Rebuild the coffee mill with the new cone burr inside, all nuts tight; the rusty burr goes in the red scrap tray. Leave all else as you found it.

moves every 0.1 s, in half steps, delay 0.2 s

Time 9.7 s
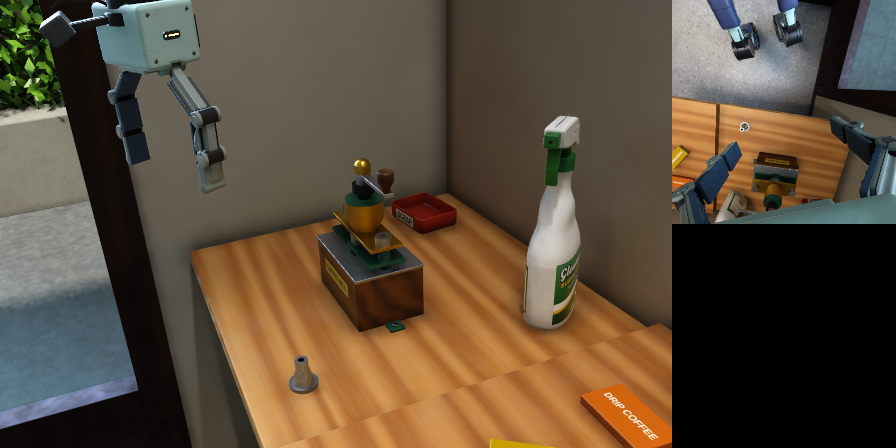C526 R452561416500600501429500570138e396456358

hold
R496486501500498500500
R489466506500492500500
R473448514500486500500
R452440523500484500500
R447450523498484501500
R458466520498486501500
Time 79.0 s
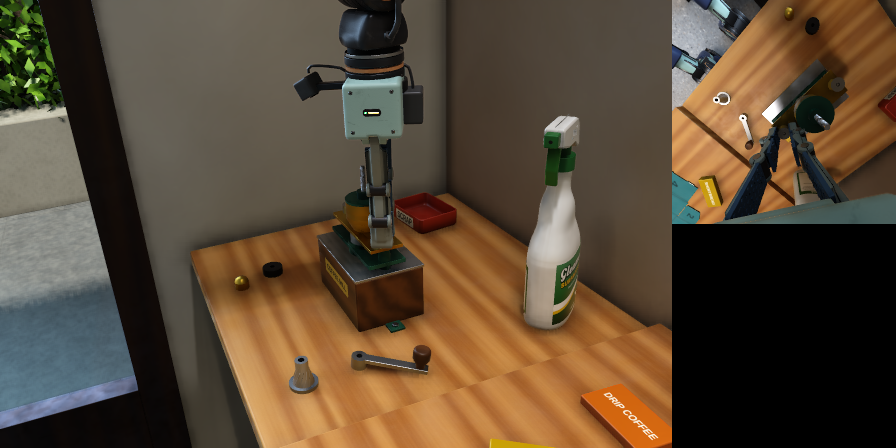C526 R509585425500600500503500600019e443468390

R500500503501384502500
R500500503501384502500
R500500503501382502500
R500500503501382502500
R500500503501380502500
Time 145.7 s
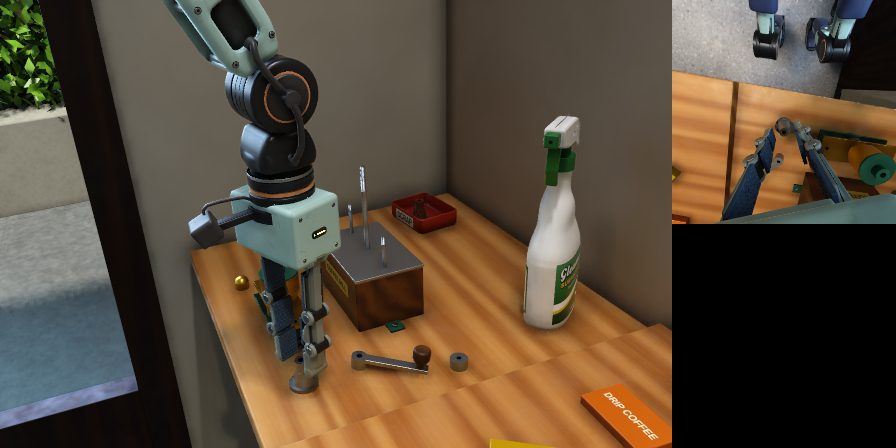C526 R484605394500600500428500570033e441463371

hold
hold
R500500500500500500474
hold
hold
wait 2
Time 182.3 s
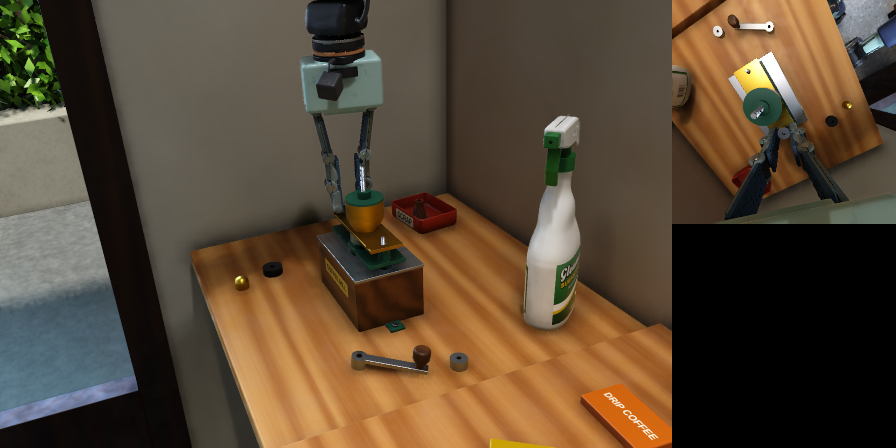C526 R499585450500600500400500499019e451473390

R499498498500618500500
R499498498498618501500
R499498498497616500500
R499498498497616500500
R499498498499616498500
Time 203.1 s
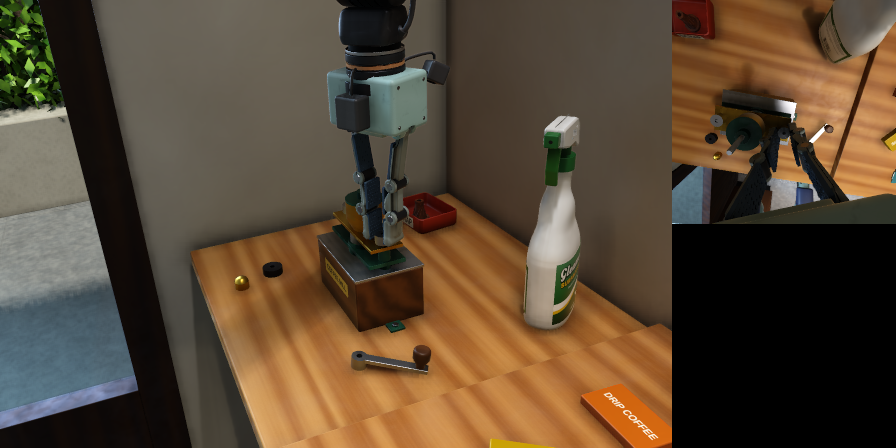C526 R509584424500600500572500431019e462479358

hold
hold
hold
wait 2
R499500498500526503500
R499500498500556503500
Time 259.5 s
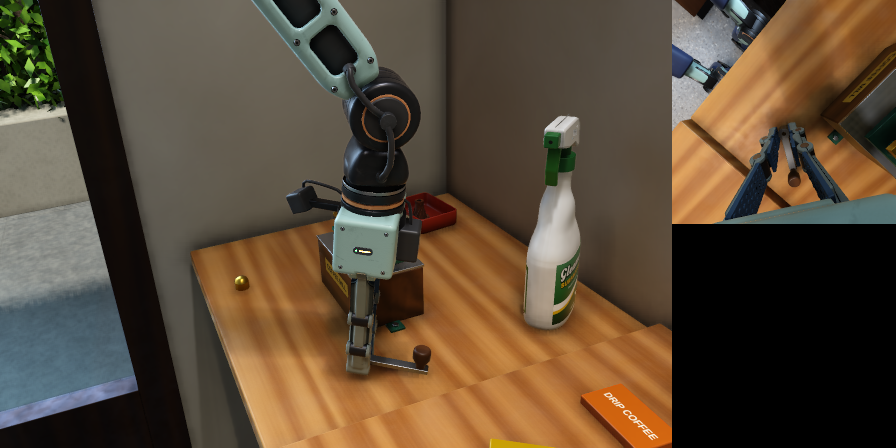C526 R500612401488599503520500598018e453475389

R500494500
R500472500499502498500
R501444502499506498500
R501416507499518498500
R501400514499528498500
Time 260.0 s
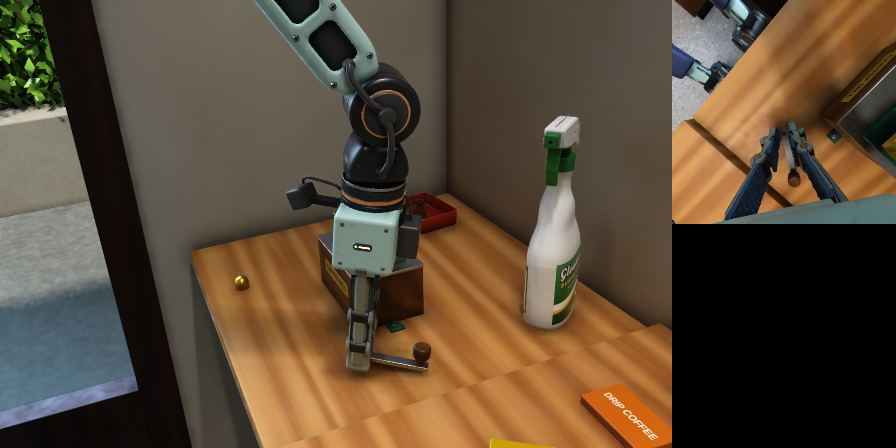C526 R500609401489599502520500598017e452473388

R502392522498532497500
R504392528498532497500
R504394535499532498500
R505394539498534497500
R505398545498534497500
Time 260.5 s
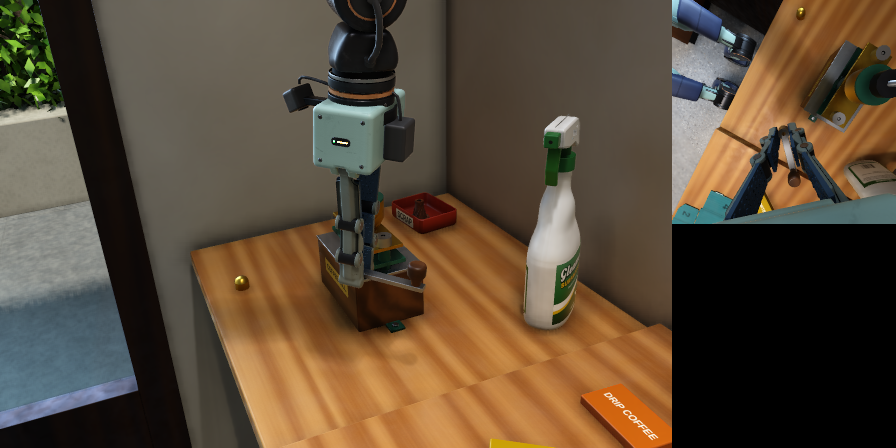C526 R500583405492600503543500590017e436462386

R505402549498534497500
R506408556498534497500
R508412565498534497500
R507428571498534497500
R507454571499532498500
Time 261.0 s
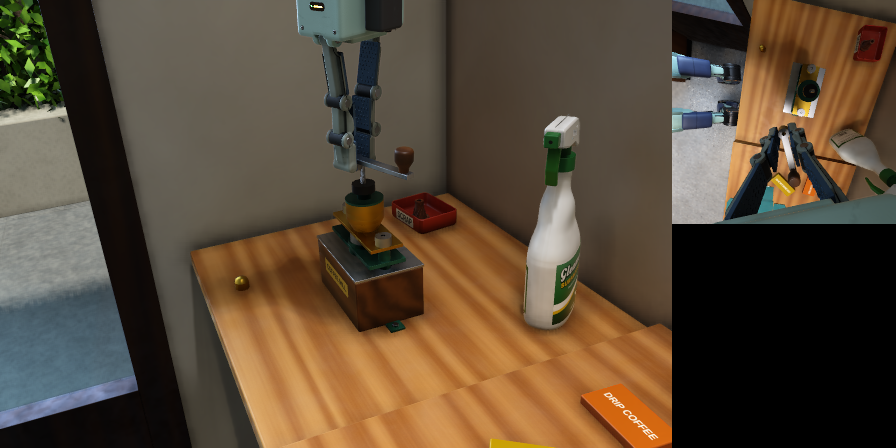C526 R502555418497600503570500571017e426458386

R507498563499532498500
R507542551496532498500
R503574533496530498500
R501586517499526498500
R500568503500514497500
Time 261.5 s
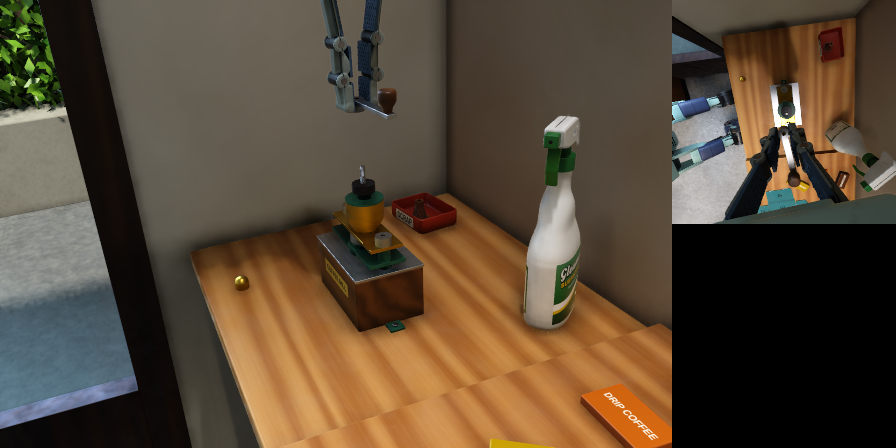C526 R503548435499600501589501546017e428461395

R500542500
R500518500
R500504500500500500500
hold
hold
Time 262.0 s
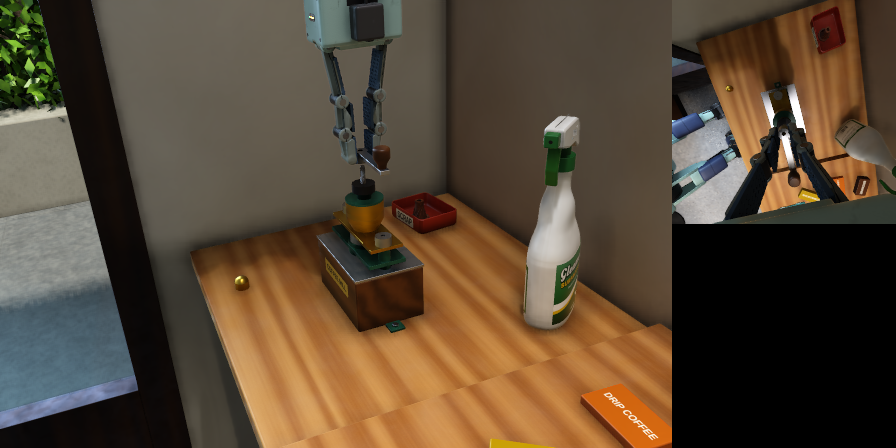C526 R504563437500600500594500535017e430464399

R500500500
hold
R500502500
R500506500
R500510500
R500512500
R500510500
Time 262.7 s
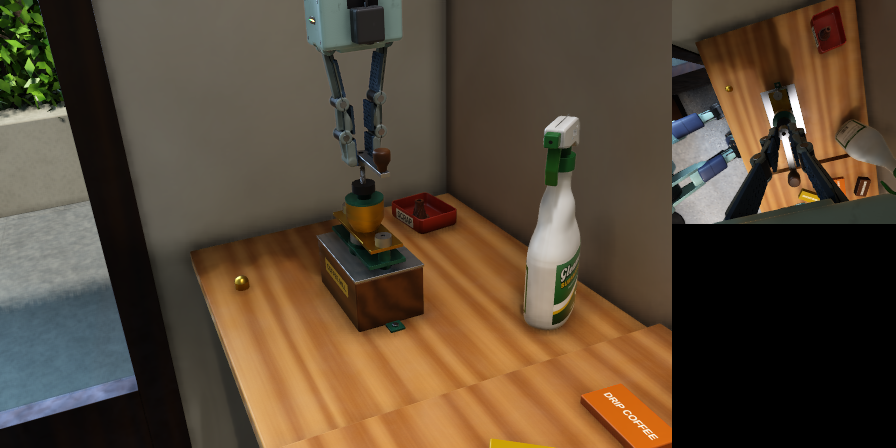C526 R504564438500600500594500535017e431464399

R500512503
R500510503
R498510501
R498512501
R498512501
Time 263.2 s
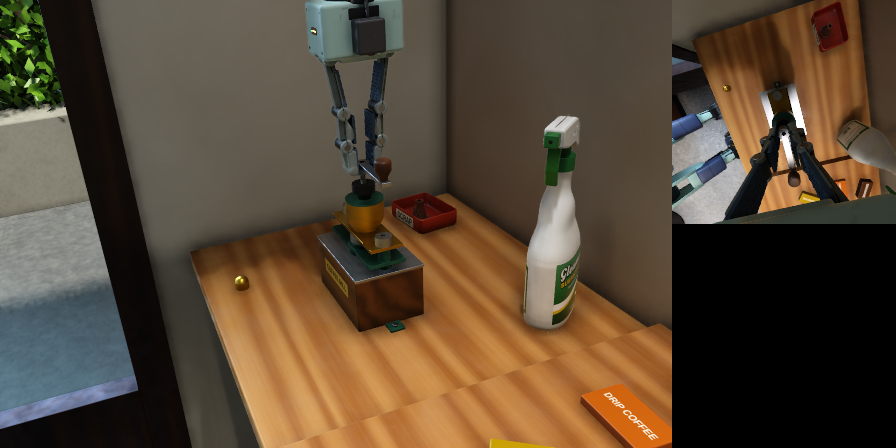C526 R504567437500600500594500535017e431465400

R500510503
R500510503
R498510501
hold
R500500500
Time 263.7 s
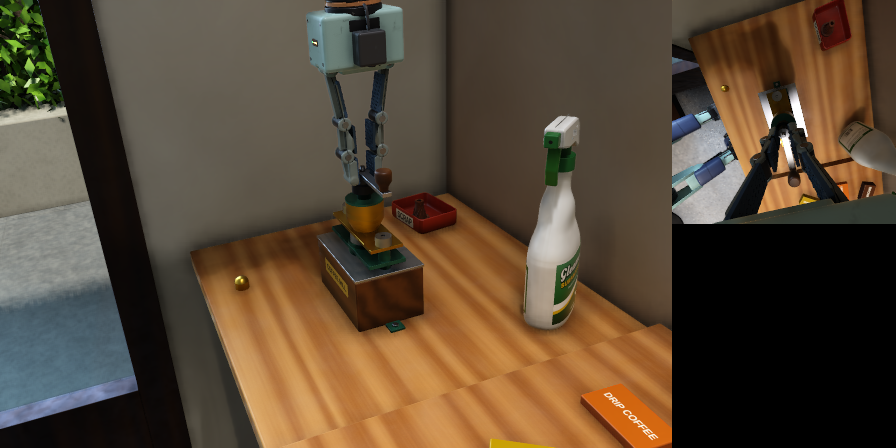C526 R504570437500600500594500535017e432466401

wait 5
R498500501500500500516
hold
hold
hold
R500496500
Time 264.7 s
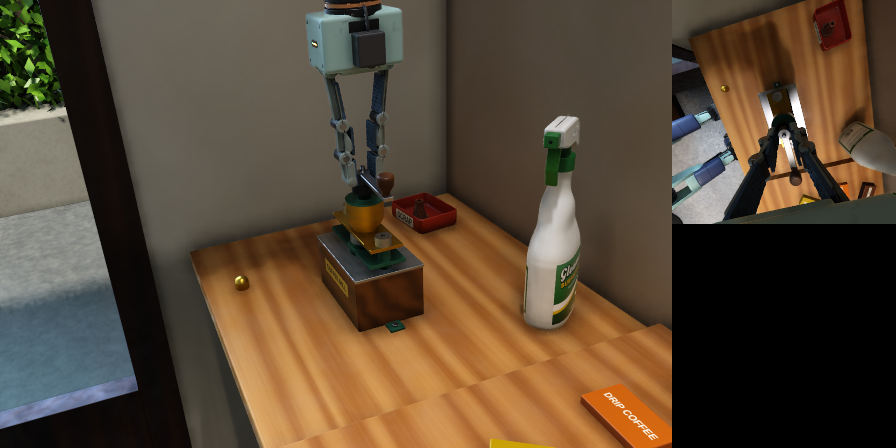C526 R504570437500600500594500535027e432466401

R500476500
R498456501500492500500
R485448504500462500500
R467454510500428500500
R441478516500406500500
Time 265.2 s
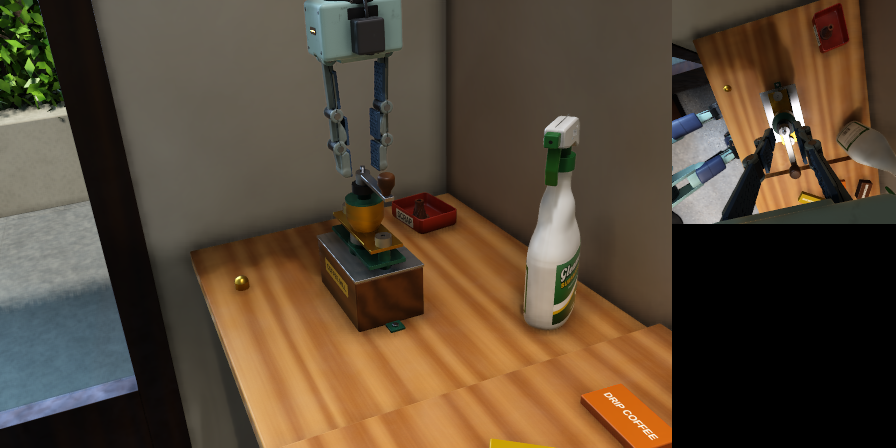C526 R503565438500600500593500538034e431464399

R424508519500398500500
R416534523500394503500
R416548523500394503500
R419560523501392502500
R424564519500394500500
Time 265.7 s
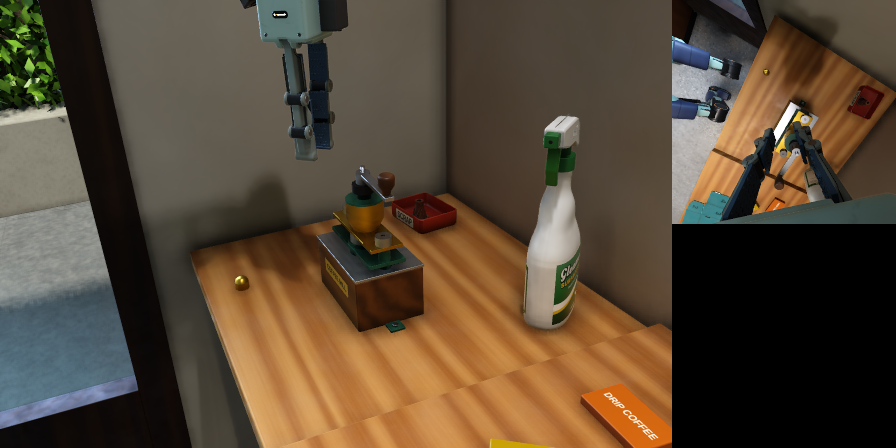C526 R487562442500600500533500594034e423459392

R428570518500394500500
R435574518501394502500
R443580514500394503500
R450586511500396503500
R466576509501414502500
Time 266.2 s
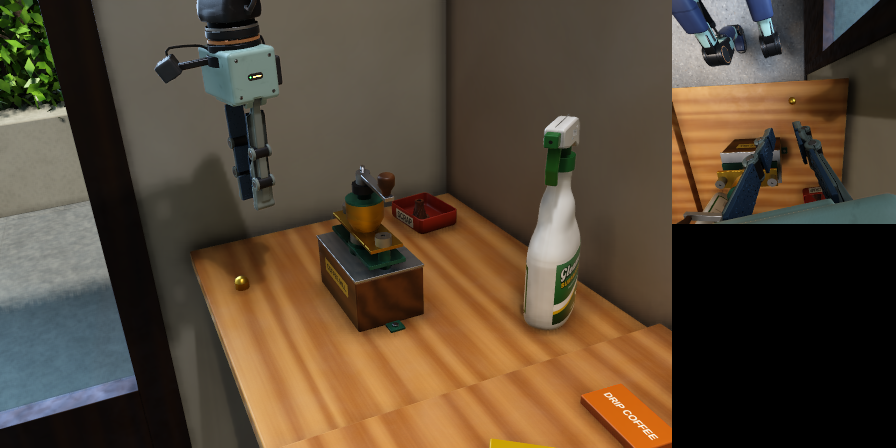C526 R467581447501600500438500578034e422459393

R481566505501432502500
R494542502502464499500
R497524500502488499500
hold
R500502500
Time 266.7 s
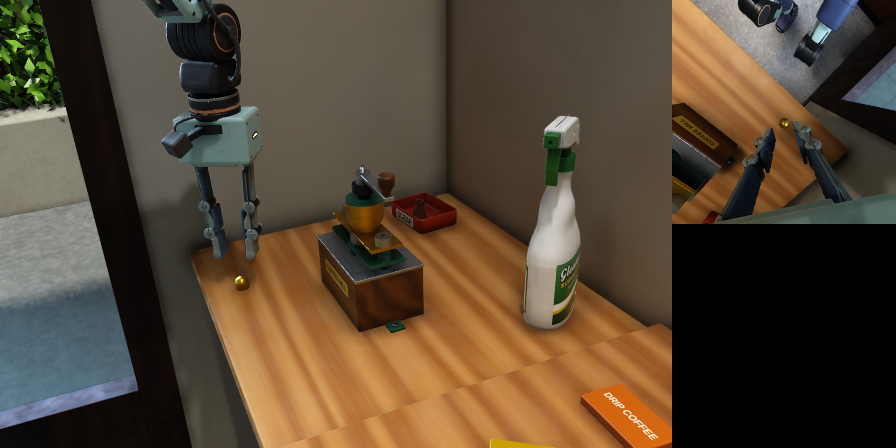C526 R459600449500600500402500519034e430464399

hold
hold
R501518502
R501534502
R501542502
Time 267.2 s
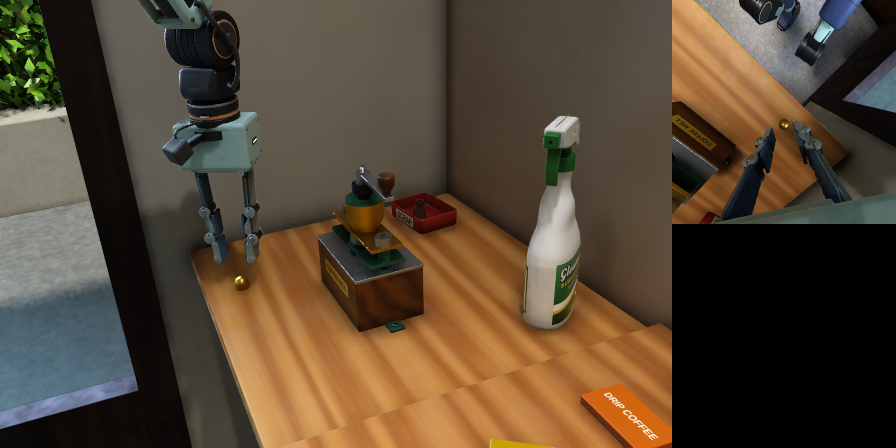C526 R459601450500600501402500518034e430464400

R500538500
R499530498
R500520500
hold
hold
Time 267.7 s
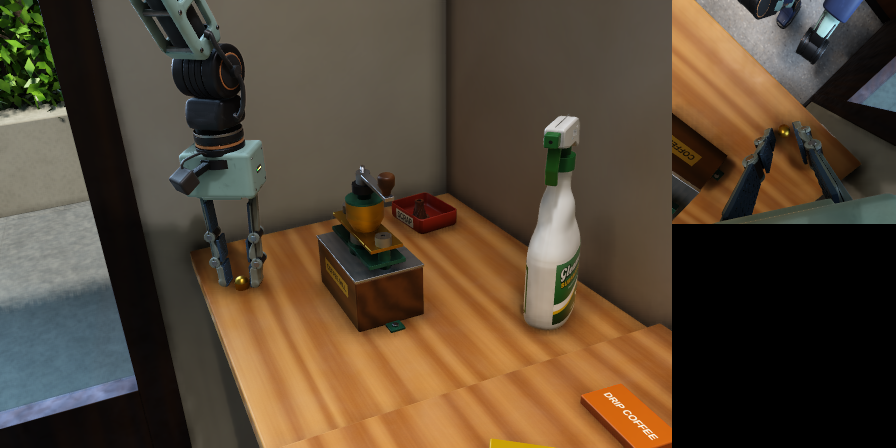C526 R459611450500600500402500518034e434469405

hold
hold
R500500500500500500476
hold
hold
hold
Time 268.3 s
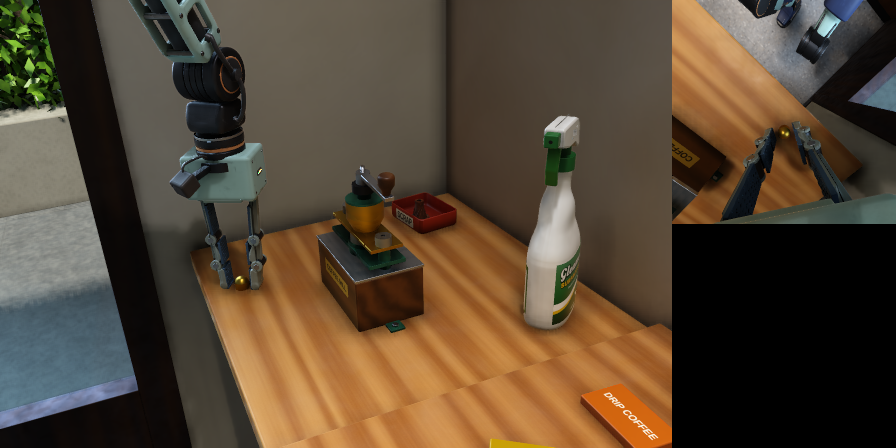C526 R459611450500600500402500518028e435470406

hold
hold
R500496500
R502478499500496500500
R504452499500484500500
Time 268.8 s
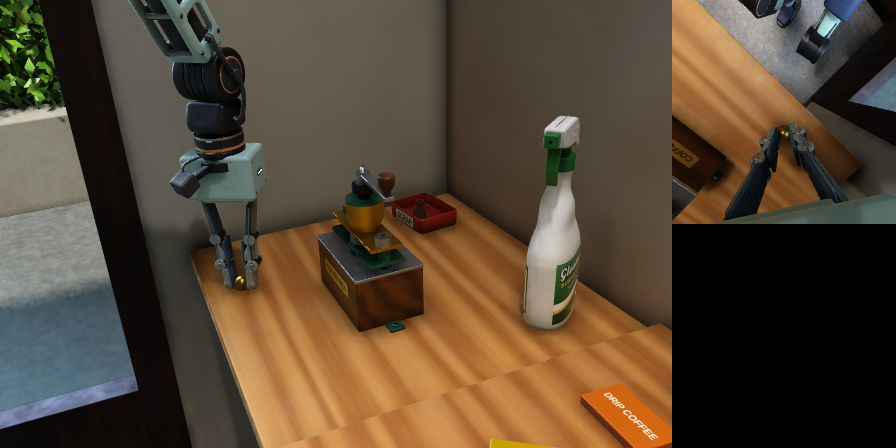C526 R459611450500600500402500518019e435470406

R515428496500452500500
R527414492498420501500
R540412489498406501500
R550414489501400502500
R557418486501398502500
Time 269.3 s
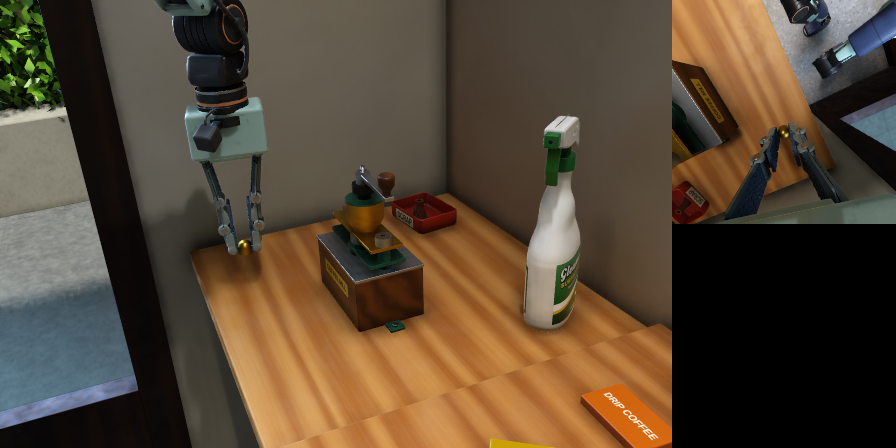C526 R463594448500600500403500474019e432464396

R563424483500398500500
R570428483500396500500
R572434482500398500500
R575438479500396500500
R578442480500398500500
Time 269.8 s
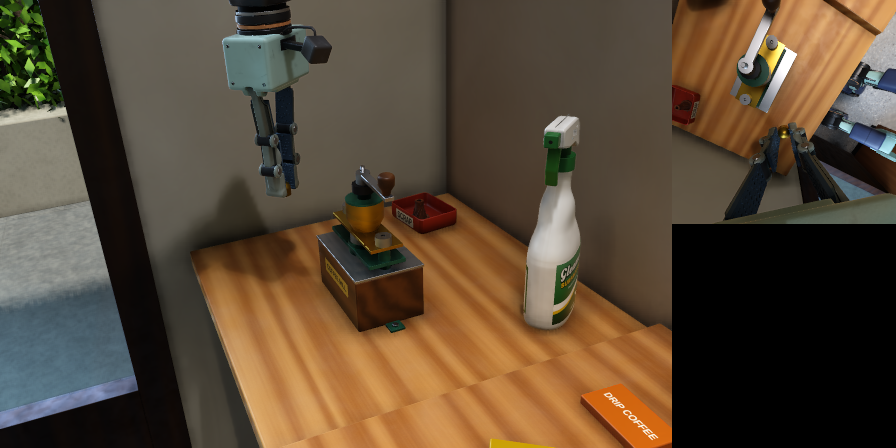C526 R480573444500600500466500406019e435461382

R580450478500396500500
R574462480500402500500e536518484
R555482485502422499500e530516489
R532502493500444500500e534520481
R519512495499460498500e549532462
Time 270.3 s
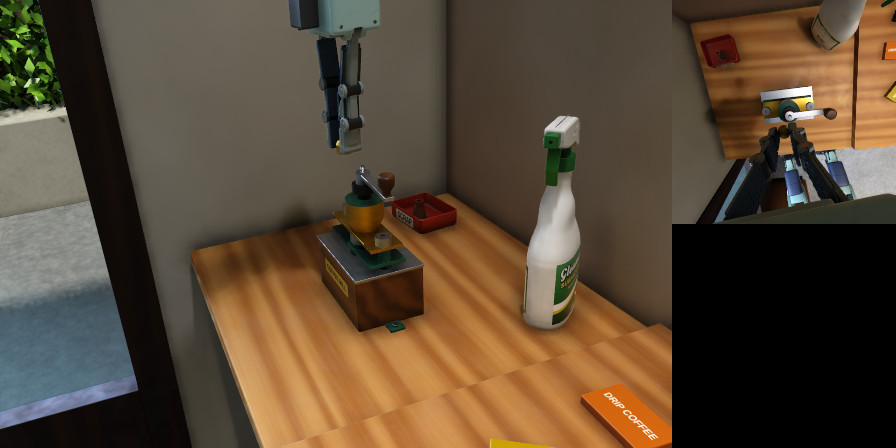C526 R500559438499600500555500417019e444464375

R510516497502478499500e543530464
R504518499e524518479
R498512501e511508494
R500506500
hold
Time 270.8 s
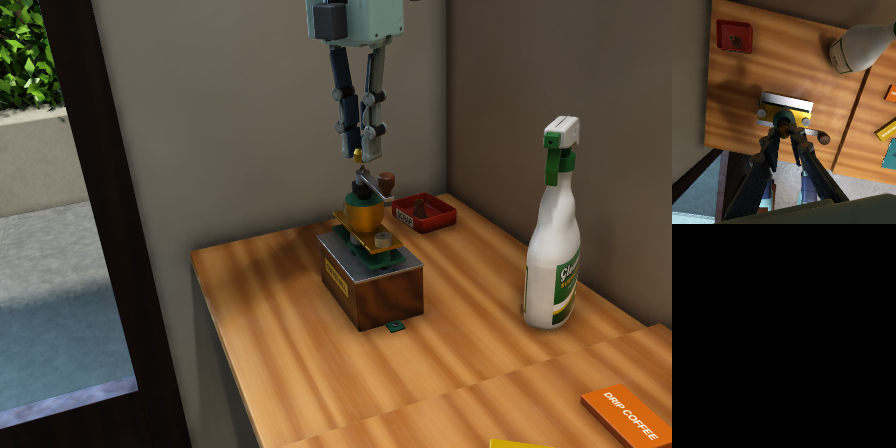C526 R504563437500600500574500433019e454471369

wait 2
R498500501
R498502501
R500506500
R500508500
R500508500
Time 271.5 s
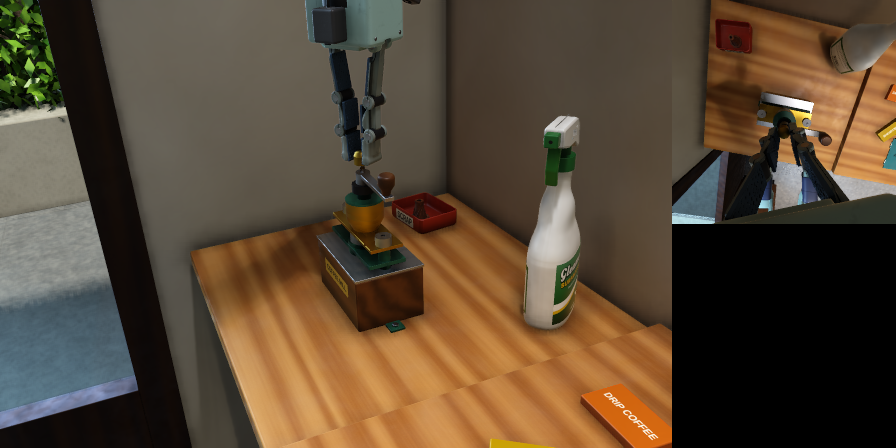C526 R504563437500600501574500433019e454471368

R500508500
R500508500
R500506500
hold
R500500500
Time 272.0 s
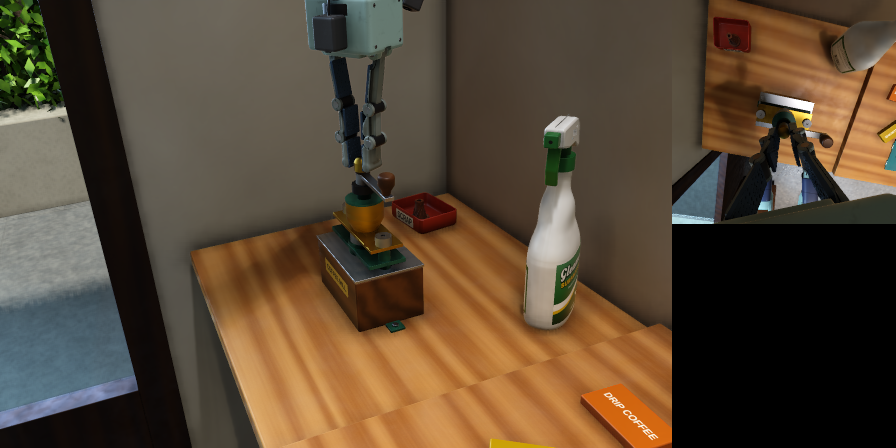C526 R504565437500600501574500433019e454472368

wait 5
R501500502500524500500
R501500502500554500500
R501500502500584500500
R501500502498606501500
R501500502497616500500
